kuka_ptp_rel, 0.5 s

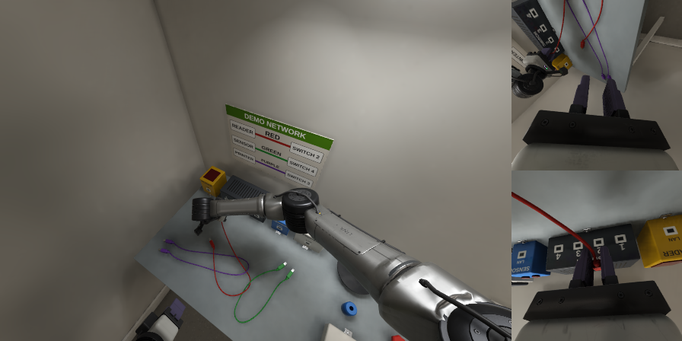R joints 58 15 -82 63 -144 90 -61, 617 -169 116, 20 -47 -86, 92 40 0, 15. L joints 2 30 -32 130 25 -70 55, 391 112 189, 50 -45 -74, 0 85 -52, 25. Torso joints 492. Base. Head -36 50. Camera 222 -46 838, 52 -38 -76, -59 -81 0

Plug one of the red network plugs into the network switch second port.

R: PTP_REL {A1 -2.26, A2 -2.52, A3 -1.33, A4 -7.97, A5 -1.09, A6 -6.34, A7 -0.94}
R: GRIP(0.1)
